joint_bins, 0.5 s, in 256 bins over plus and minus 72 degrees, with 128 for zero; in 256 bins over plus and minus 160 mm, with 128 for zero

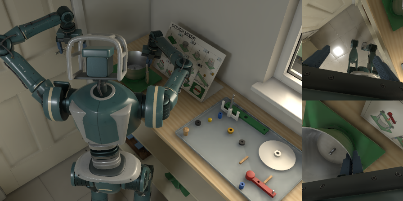R joints 83 21 -84 56 -87 82 30, 606 -121 910, 1 22 -97, 7 -97 -22, 4. L joints 150 48 -119 109 131 -97 53, 357 219 1176, 0 0 -100, 0 -100 0, 110. Torso joints 374. Base. Camera -907 -292 2203, 68 7 -73, 9 -100 -1

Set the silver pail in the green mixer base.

128 128 128 129 127 126 135 0 128 128 128 128 128 128 128 255 128 128 128 128
